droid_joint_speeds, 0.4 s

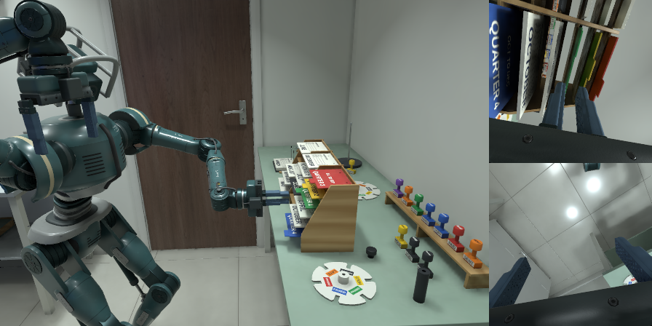R joints -8 136 37 88 -42 109 -154, 356 -323 447, 0 0 -100, 0 100 0, 110. L joints 72 21 -96 81 -18 -80 15, 681 133 149, 96 29 1, -2 1 100, 15. Torso joints 323. Base. Camera 878 -765 594, -33 88 -33, 94 33 -4

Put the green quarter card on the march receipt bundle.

[0.00, 0.00, 0.00, 0.00, 0.00, 0.00, 0.00, 0.00, 0.00, -0.02, 0.01, -0.08, 0.01, 0.06, 0.00, 0.86, 0.000, 0.000, 0.000, 0.000]
